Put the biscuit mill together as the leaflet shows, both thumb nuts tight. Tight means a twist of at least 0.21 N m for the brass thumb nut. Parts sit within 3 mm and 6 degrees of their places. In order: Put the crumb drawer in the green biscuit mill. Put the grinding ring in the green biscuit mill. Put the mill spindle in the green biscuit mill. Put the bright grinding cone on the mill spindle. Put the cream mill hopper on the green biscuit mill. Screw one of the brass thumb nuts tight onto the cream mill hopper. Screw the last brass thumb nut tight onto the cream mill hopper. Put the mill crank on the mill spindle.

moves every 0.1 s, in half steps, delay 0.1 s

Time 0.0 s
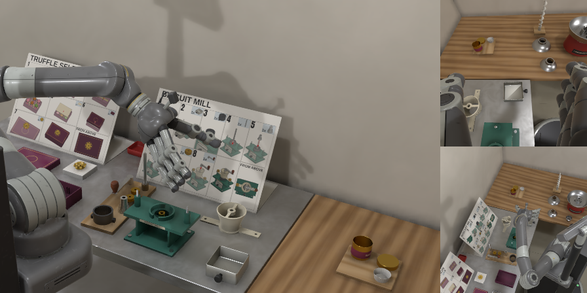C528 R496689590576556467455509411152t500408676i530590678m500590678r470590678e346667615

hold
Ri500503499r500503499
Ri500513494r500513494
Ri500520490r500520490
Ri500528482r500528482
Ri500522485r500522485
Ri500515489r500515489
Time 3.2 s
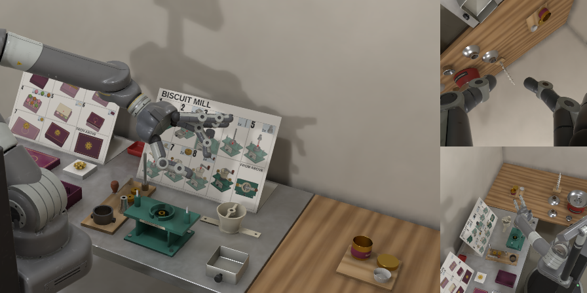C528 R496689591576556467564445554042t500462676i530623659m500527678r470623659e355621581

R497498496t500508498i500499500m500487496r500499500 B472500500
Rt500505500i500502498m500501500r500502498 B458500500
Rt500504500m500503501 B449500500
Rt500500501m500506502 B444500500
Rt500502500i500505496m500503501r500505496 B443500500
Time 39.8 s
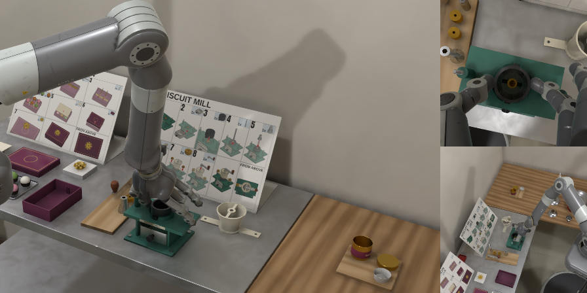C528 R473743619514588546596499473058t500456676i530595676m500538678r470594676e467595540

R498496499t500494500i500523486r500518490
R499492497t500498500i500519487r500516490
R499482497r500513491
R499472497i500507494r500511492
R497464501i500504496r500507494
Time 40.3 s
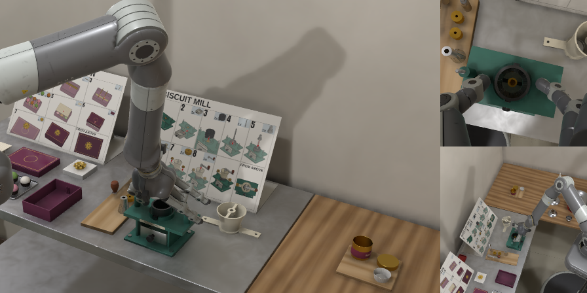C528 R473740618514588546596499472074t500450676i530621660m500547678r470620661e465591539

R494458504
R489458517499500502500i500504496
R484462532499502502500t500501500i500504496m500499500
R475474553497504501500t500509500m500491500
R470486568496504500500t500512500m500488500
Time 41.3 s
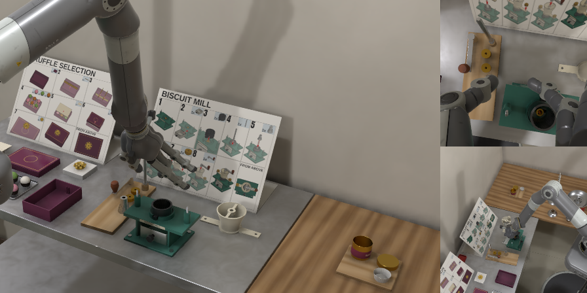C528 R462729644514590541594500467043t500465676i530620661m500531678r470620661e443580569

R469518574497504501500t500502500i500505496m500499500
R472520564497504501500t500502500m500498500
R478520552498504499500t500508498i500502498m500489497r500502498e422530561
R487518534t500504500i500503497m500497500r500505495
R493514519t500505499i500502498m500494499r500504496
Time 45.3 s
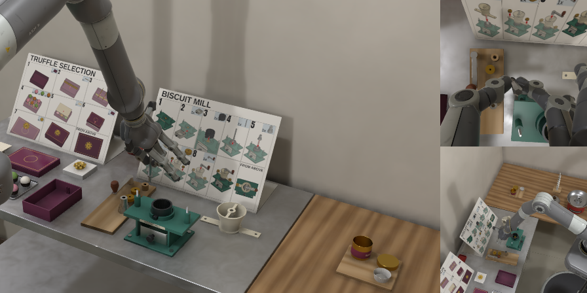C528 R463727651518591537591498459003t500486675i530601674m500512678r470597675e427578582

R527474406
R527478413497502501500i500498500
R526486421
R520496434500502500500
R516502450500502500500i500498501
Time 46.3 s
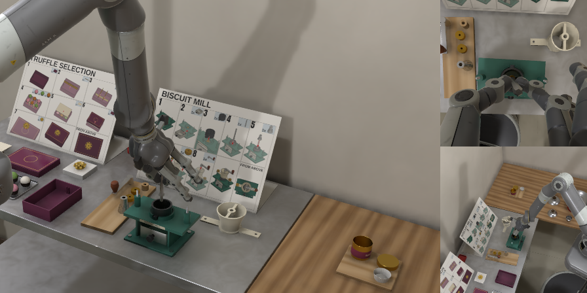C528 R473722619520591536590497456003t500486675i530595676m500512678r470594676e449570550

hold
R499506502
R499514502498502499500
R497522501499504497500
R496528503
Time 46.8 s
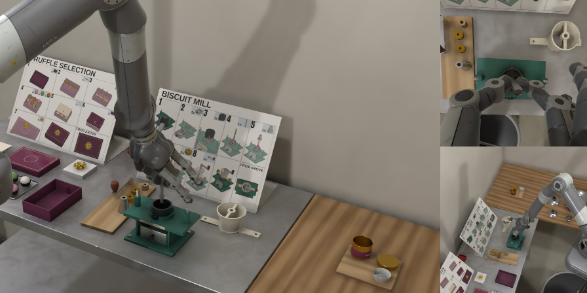C528 R473723619521591535589497455003t500486675i530595676m500512678r470594676e449571551

R497528501499502497500
R500526500
R500522500
R501520498
R501520498
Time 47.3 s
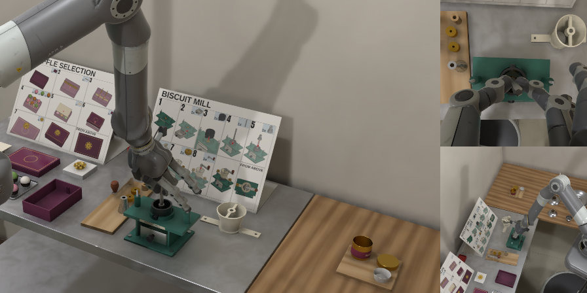C528 R472731619523591534589495454003t500486675i530595676m500512678r470594676e454578552

R500522500
R499518502
R497514501
hold
R500500500
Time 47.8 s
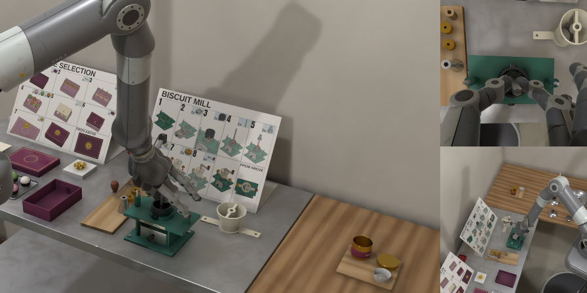C528 R473736619523591534589495454003t500486675i530595676m500512678r470594676e456584552

hold
hold
Rt500507497m500488495
R500498500t500499500m500499500
Rt500498500m500501500
Rt500497500m500503500
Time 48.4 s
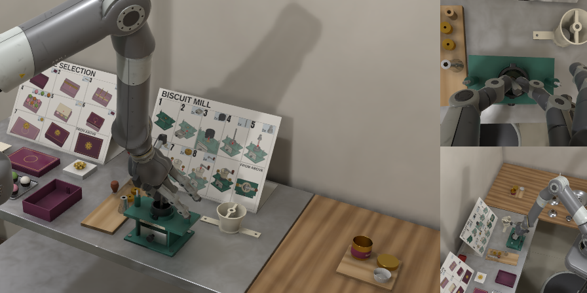C528 R473736619523591534589495454005t500485676i530595676m500513678r470594676e456584552

Rt500497500m500504500
Rt500492500i500508496m500508500r500509496
Rt500492500i500517491m500508500r500519490
R499498497t500493500i500517490r500520489
R498494495i500516490r500516489
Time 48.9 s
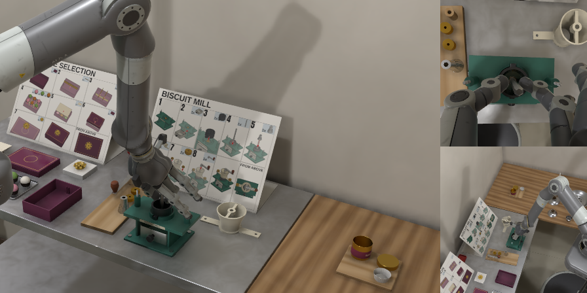C528 R473736619523591534589495454019t500478676i530602673m500520678r470602673e456583552

R494486490i500515489r500512491
R490476484500498500500i500512491r500510492
R481466475500496500500i500507494r500507494
R473456469500492500500t500498500i500503497m500502500
R464448466500488500500t500494500m500506500r500501499
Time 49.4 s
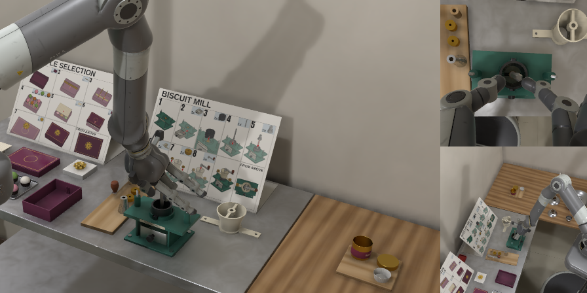C528 R470730615523591535589495455026t500475676i530623658m500523678r470624658e455578548

R455442461499484502500t500494500i500503497r500504497
R447438459499476502500
R440436458499470502500r500502498
R437442466498466504500
R437448475498460504500
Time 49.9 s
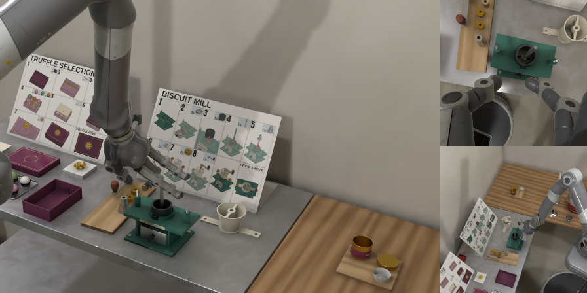C528 R455712604514591538597495475037t500469676i530622659m500529678r470625657e446558534

R442462491498454504500
R447478507498450504500
R458500526498448504500
R469520543498448504500
R484538557498452504500
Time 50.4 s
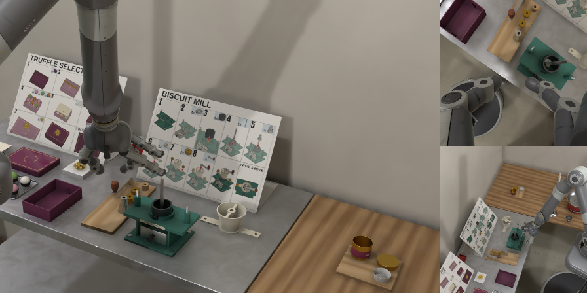C528 R441706604497592540599496516038t500468676i530622659m500529678r470625657e441554533

R498552566498458504500
R506560572499464502500
R512564573499468502500
R517566572499472502500
R521568569500476500500
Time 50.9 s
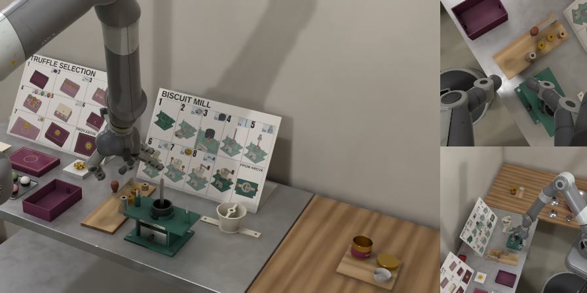C528 R441722624479592533583500555038t500468676i530622659m500529678r470624657e450575555

R520566562501482498500
R518560554501486498500e505572552
R514550543501490498500e502560539
R511542532501492498500e502548528
R508530520503494499500e503534517
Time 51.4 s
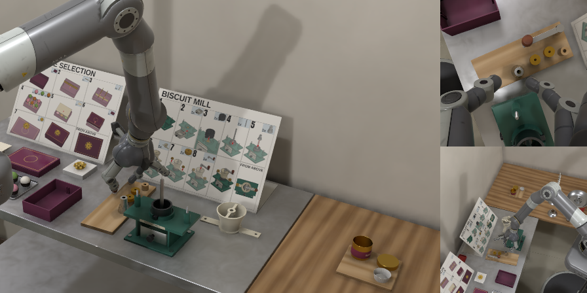C528 R445738638474592528574501567038t500468676i530622659m500529678r470624657e452591566

R504518509e503520508
R504508502e502508501
Re499502502
R500500500
hold
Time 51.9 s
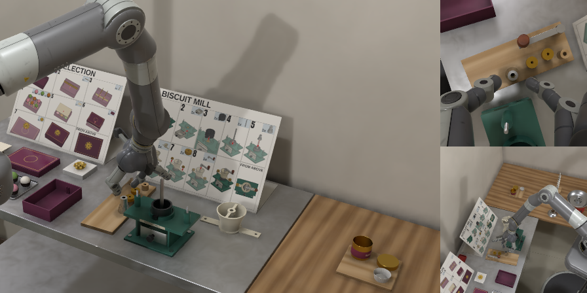C528 R446742641473592529572500569038t500468676i530622659m500529678r470624657e452596568

hold
R497504501
R496512503
R495522504
R495532504
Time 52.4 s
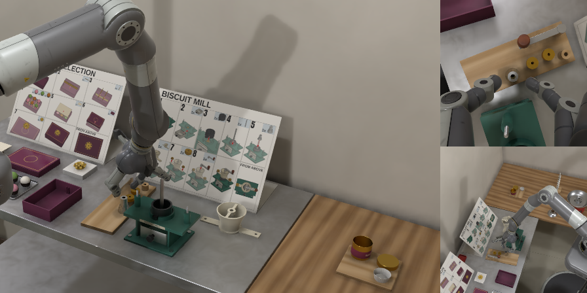C528 R446744641473592529572500569038t500468676i530622659m500529678r470624657e452597569

R495536506
R493536505t500502500i500502498m500498500
R497528505500500500500t500505500m500495500
R499518502m500495500
Rt500505500i500503497m500495500
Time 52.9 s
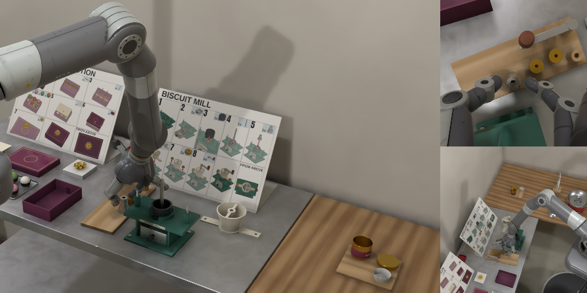C528 R445754643473592528572500569031t500472676i530621660m500526678r470624657e452606572

Rt500505500m500495500
Rt500505500m500495500
R500500500t500505500m500495500
Rt500505500m500495500
Rt500499500m500495500
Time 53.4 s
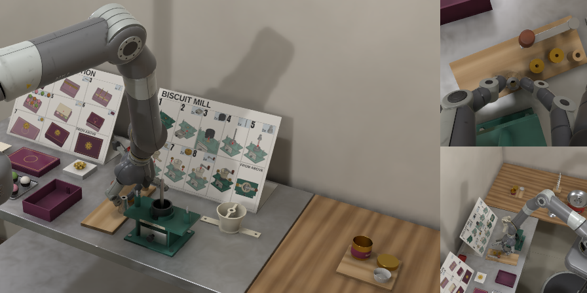C528 R444754643473592528572500569019t500477676i530621660m500520678r470624657e452606572

Rt500501500m500498499
Rt500505498i500502498m500491496r500497503
Rt500511496i500498502m500486494r500493506
R498496499t500513495i500494505m500483493r500493506
R500490500i500492506r500492506
R500480500t500511496i500492506r500492506
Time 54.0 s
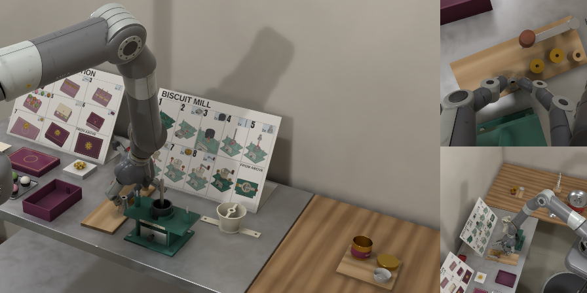C528 R444753643473592528572500569016t500479675i530617664m500518678r470618662e452606572

R500470500i500494505r500492506
R500460500i500494504r500492505
R500450500i500496502r500492505
R501444498i500498501r500492505
R503440495500502500500r500492505
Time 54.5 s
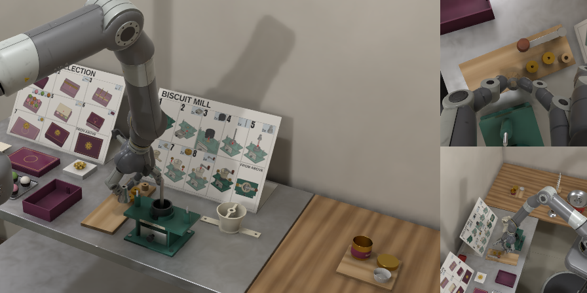C528 R445743643473592529572500569016t500479675i530604673m500518678r470606671e451598570

R511436488500508500500
R518432482499512502500
R525428472499516502500
R534428464499520502500
R541430456500526500500
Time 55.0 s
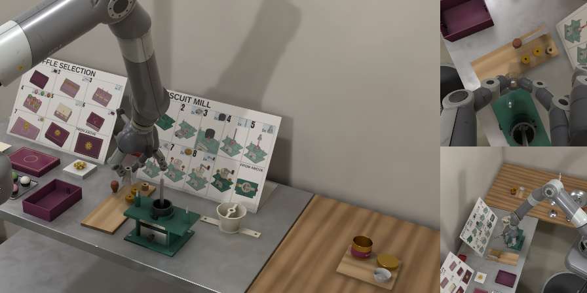C528 R450723637477592532581500559016t500479675i530603673m500518678r470600675e448578560

R549434448500532500500
R554442442499536502500
R558450440499536502500
R555464440499536502500
R551478443499534502500
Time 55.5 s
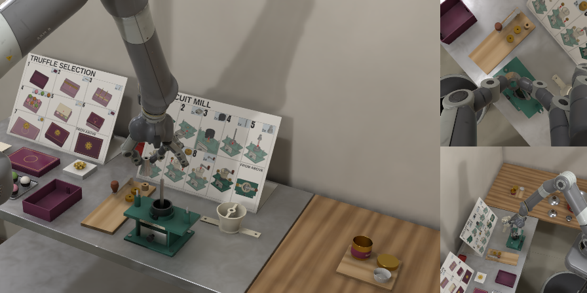C528 R464708623488592538595500532016t500479675i530603673m500518678r470600675e446565548

R544492453500530500500
R536498464500524500500
R524504474498516499500
R514506485498508499500
R505504494500504500500
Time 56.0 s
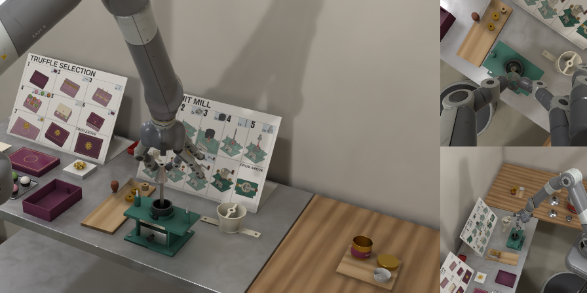C528 R474707612496592539600500510016t500479675i530603673m500518678r470600675e446561540

hold
hold
hold
hold
R498500508
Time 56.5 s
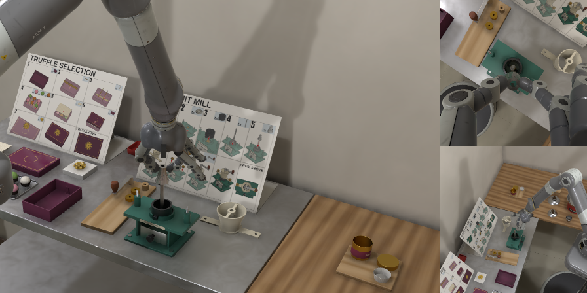C528 R474708612497592539600500508016t500479675i530603673m500518678r470600675e447561540

R498500517501498498500
R497502528499498497500
R495504531499498497500
R494506524
R498506513
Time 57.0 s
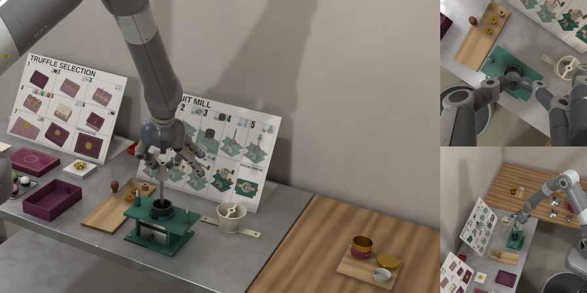C528 R473709618497592539599499510016t500479675i530603673m500518678r470600675e446562544

R500510504501500498500
R500516500
R500530500
R500542500
R500552500
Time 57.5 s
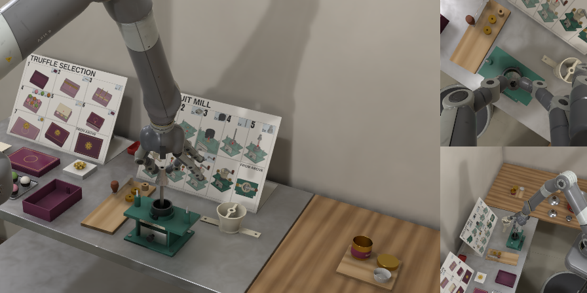C528 R473716619498592539599498510016t500479675i530603673m500518678r470600675e449568546

R500560500
R500562500
R501560498
R501554498
R498544499
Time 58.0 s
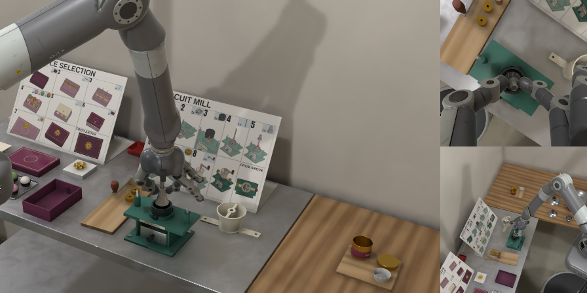C528 R474731619498592539599498510016t500479675i530603673m500518678r470600675e456579548

R500528500
R500514500
hold
hold
hold
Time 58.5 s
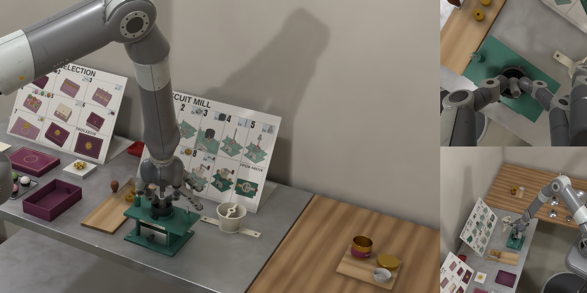C528 R473737619498592539599498510016t500479675i530603673m500518678r470600675e460586548

Rt500508497i500504498m500487495
Rt500503499i500501499m500496498
Rt500499500i500501500m500501500
Rt500498500i500499501m500502500
Rt500496500i500496503m500503500
Rt500495500m500504500
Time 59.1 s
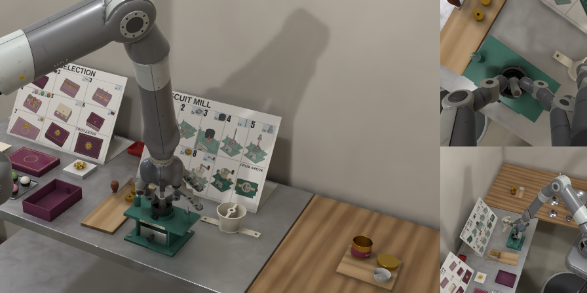C528 R473737619498592539599498510019t500478675i530604673m500520678r470600675e459586548

Rt500490500i500510493m500509500r500512492
R500496500t500490500i500510493r500518488
R501492498t500491500i500518487r500519487
R499484497t500498500i500513491r500514489
R499474497r500509493
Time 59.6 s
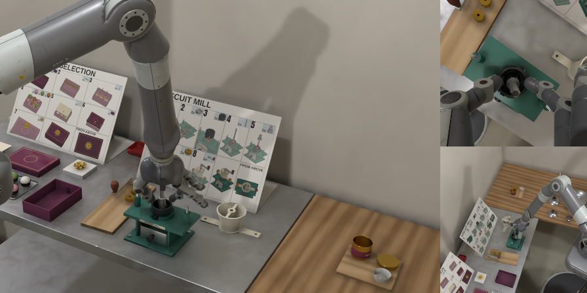C528 R474736619498592539599498510038t500467675i530607671m500529678r470615665e459585548

R501462498i500514489
R500454496i500509492r500503497
R500448496
R502442496r500501499
R508442497502504501500r500505496
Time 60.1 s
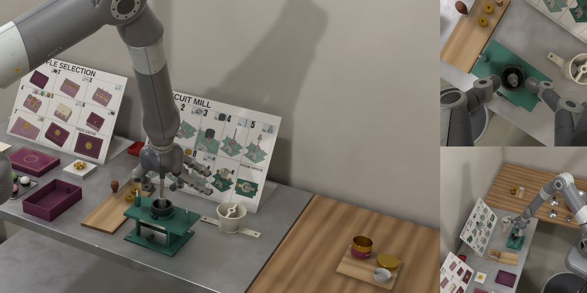C528 R474723618498592539599498510038t500468675i530624658m500529678r470621661e453573546

R518442500502508501500t500499500m500502500r500505496
R533446506502514501500t500491500m500510500
R546454510504522500500t500482500m500518500
R563470514507528499500t500475500m500525500
R575484516510534498500t500475500m500524500
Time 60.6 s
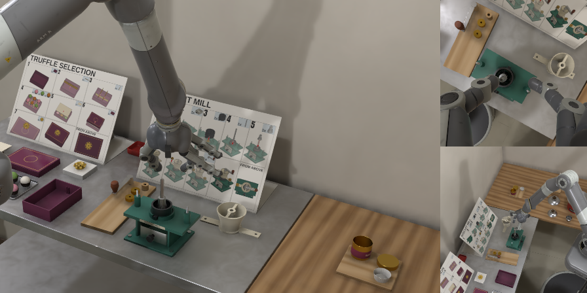C528 R480710619503591541600498498053t500461676i530624657m500537678r470624658e448565544

R579506518510536498500
R578526519510536498500t500490500
R575546520508534497500
R571562516508532497500
R563572514508530497500
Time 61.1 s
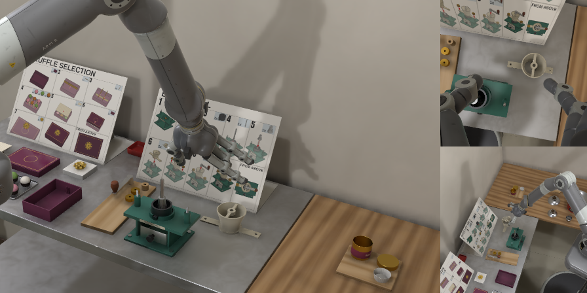C528 R502713624518587545594498466100t500437676i530624657m500561678r470623658e454573546

R556580513506528496500
R546580512506522496500
R536578509505518498500
R529566506504514497500
R520554506504510497500
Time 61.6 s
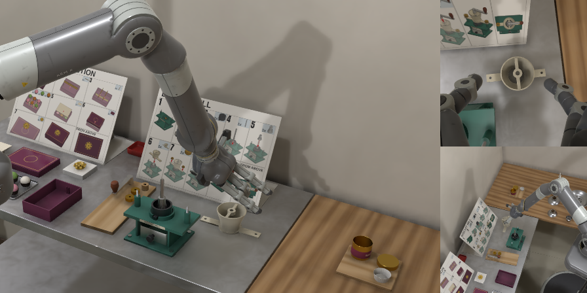C528 R517736627529585544583500444101t500437676i530624657m500561678r470623658e464599549

R512538504
R504526500501504498500
R502512501
hold
hold
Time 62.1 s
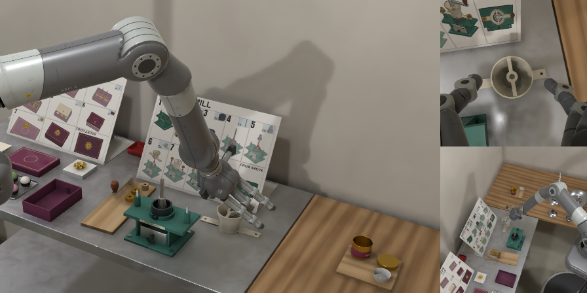C528 R520743628532584544580500440101t500437676i530624657m500561678r470623658e466605549

R499502497
R500508500
R502516505
R504526509
R507534508
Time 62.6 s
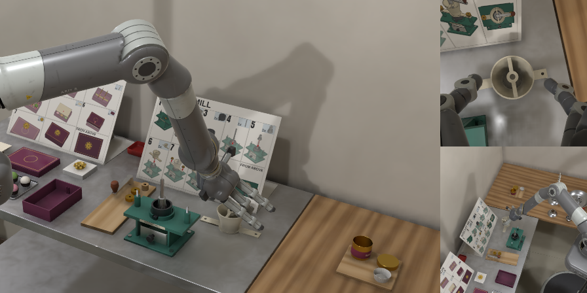C528 R520745628532584544580500440101t500437676i530624657m500561678r470623658e466607549

R504538509
R504532509t500506500m500496500
R504522506t500507500m500495500
R503514504
R502506501t500502500m500495500
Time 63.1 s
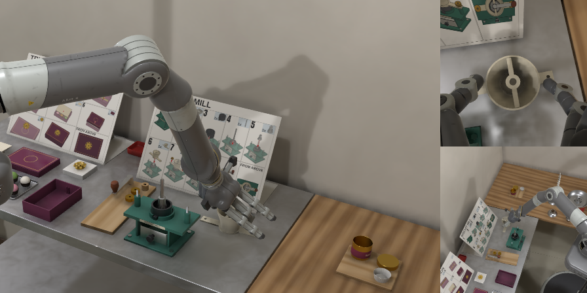C528 R522754631532584544580500440095t500440676i530624657m500558678r470623658e466616552

Rm500495500
Rm500495500
Rt500502500m500495500
Rt500503500m500495500
Rt500504500m500495500
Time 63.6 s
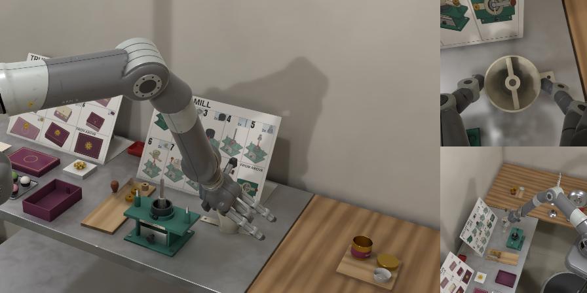C528 R522755631532584544580500440086t500442676i530624657m500552678r470623658e466617552

Rt500505500m500495500
Rt500505500m500495500
Rt500505500m500495500
Rt500500499m500495500
Rt500503500i500499501r500501499
R500494500t500506500i500494505m500490499r500498502
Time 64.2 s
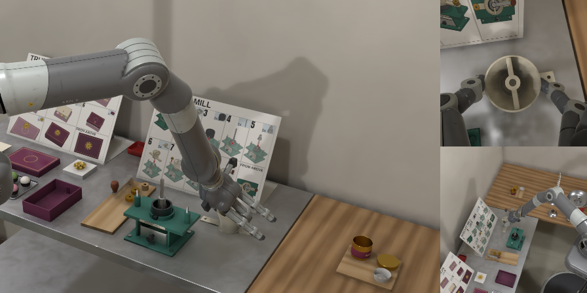C528 R522755631533584544580500440075t500447676i530624657m500545678r470623658e466617552

R500486500t500510500i500493506m500487498r500493506
R498474499i500492506m500487498r500490508
R496462498t500510499i500492506m500485497r500490508
R492446498i500492506r500492506
R484436496i500492505r500494504
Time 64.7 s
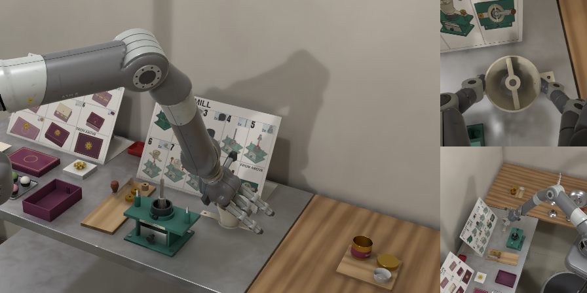C528 R521748631533584544580500440072t500449676i530615665m500545678r470613667e466612551

R474428494i500492505
R463422490i500492505
R451418486i500492505r500496502
R440416485499502502500i500492505r500495503
R434418484i500493504r500495503
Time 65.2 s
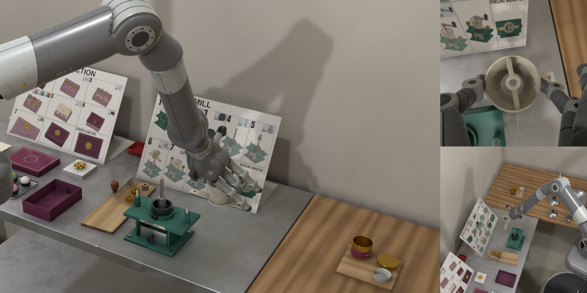C528 R511728628533584544580500440072t500449676i530603673m500545678r470606671e462592547

R430422483r500495503
R425428480500502500500
R421432480
R416442480
R416454480499502502500
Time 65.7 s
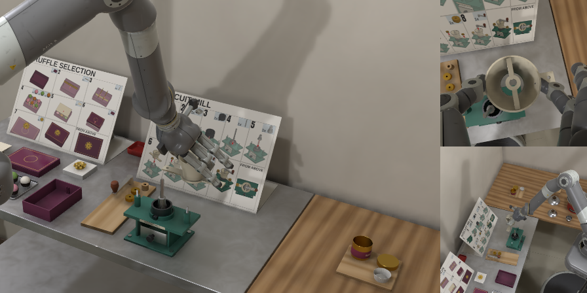C528 R491707623534583544579500438072t500449676i530597676m500545678r470601674e453569541

R424474482
R437494483
R454516488
R470532494
R483546498
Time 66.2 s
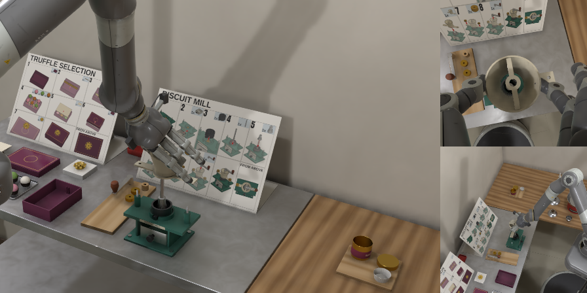C528 R474705619534584543578500438072t500449676i530597676m500545678r470601674e447561538

R494552499
R498548499
R501538498
R501526498
R498516499
